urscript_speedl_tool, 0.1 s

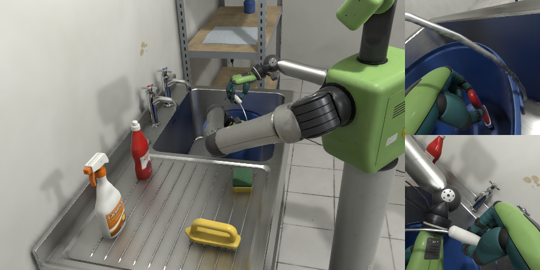R 71 764 1481, -42 90 -11, -89 -43 -16, 3, tips 16 28 124, 21 47 124, 4 46 124, -13 49 121, -28 53 110. L 119 952 1429, 18 98 -9, -74 7 -67, 14, tips 15 -26 125, 16 -66 125, 6 -45 63, -10 -43 56, -22 -42 51. Camera 1763, -4 53 85, 100 7 0

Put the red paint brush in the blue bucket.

speedl(in_tool([0.000, 0.000, 0.000, 0.00, 0.00, 0.00]), a=5) # right
rq_move(255) # right
set_thumb([0.000, 0.000, 0.000]) # right
set_index([0.000, 0.000, 0.000]) # right
set_middle([0.000, 0.000, 0.000]) # right
set_ring([0.000, 0.000, 0.000]) # right
set_little([0.000, 0.000, 0.000]) # right
speedl(in_tool([0.070, -0.004, 0.026, 0.00, 0.00, 0.00]), a=5) # left
rq_move(255) # left
set_thumb([0.000, 0.000, 0.000]) # left
set_index([0.000, 0.000, 0.000]) # left
set_middle([0.000, 0.000, 0.000]) # left
set_ring([0.000, 0.000, 0.000]) # left
set_little([0.000, 0.000, 0.000]) # left
